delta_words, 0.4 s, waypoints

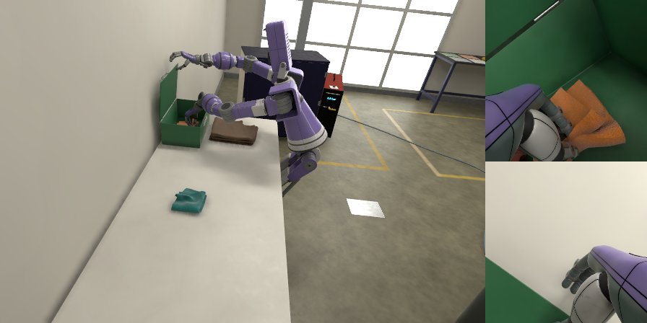R -388 582 1989, -79 56 -25, -53 -83 -17, 50, tips 15 14 124, 21 79 125, 4 79 125, -12 80 122. L -261 949 1882, 10 99 0, 99 -10 -5, 4, tips 16 -35 125, 23 -54 126, 5 -53 125, -12 -47 121. Base. Camera 991, 5 54 84, 100 -9 0

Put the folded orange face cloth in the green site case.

R right 0 close 1t500500500i500500500m500500500r500500500 L right 3 down 7 tipright 1 close 4t504460480i497521490m500511495r501503499 B500500500
